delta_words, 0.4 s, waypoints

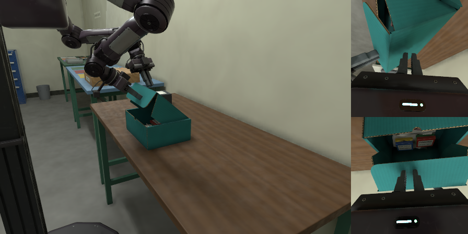R -157 243 967, 67 64 37, -48 0 88, 15. L -120 215 1082, 40 82 -42, 72 0 69, 8. Base. Camera 446, 0 33 94, 100 0 0

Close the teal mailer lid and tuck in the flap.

R right 0 tipaway 0 close 1 L left 5 down 10 near 7 tipaway 0 open 1 B500500500
